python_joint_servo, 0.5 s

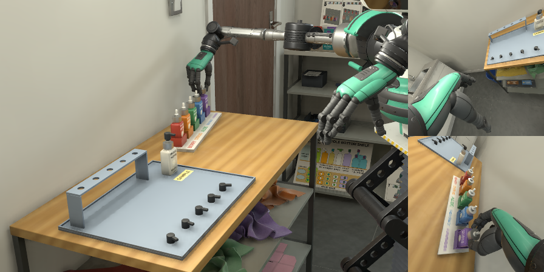R joints 87 65 -69 28 114 -83 -79, 509 -621 111, -1 0 -100, 77 64 -1, 25, tips 15 27 125, 24 67 125, 7 67 125, -10 40 66, -22 39 60. L joints 1 69 47 133 80 -101 28, 370 363 274, 0 0 -100, -100 0 0, 96, tips 15 12 123, 21 -106 124, 4 -106 125, -13 -107 122, -28 -104 102. Torso joints 230. Base. Camera 797 1288 636, -14 -93 -34, -99 16 -3
right.servo_j([1.517, 1.136, -1.212, 0.491, 1.998, -1.453, -1.387])
right.gripper.move(0.025)
right.move_thumb(0.015, 0.027, 0.125)
right.move_index(0.024, 0.067, 0.125)
right.move_middle(0.007, 0.067, 0.125)
right.move_ring(-0.010, 0.040, 0.066)
right.move_little(-0.022, 0.039, 0.060)
left.servo_j([0.025, 1.212, 0.819, 2.325, 1.399, -1.763, 0.481])
left.gripper.move(0.096)
left.move_thumb(0.015, 0.012, 0.123)
left.move_index(0.021, -0.106, 0.124)
left.move_middle(0.004, -0.106, 0.125)
left.move_ring(-0.013, -0.107, 0.122)
left.move_little(-0.028, -0.104, 0.102)
torso.move(0.230)
base.move(0.000, 0.000, 0.000)

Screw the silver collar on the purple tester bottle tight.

right.servo_j([1.385, 1.380, -1.212, 0.951, 1.971, -1.124, -0.871])
right.gripper.move(0.008)
right.move_thumb(0.016, 0.038, 0.122)
right.move_index(0.023, 0.063, 0.125)
right.move_middle(0.006, 0.062, 0.123)
right.move_ring(-0.010, 0.040, 0.063)
right.move_little(-0.021, 0.039, 0.057)
left.servo_j([0.025, 1.212, 0.820, 2.324, 1.399, -1.763, 0.480])
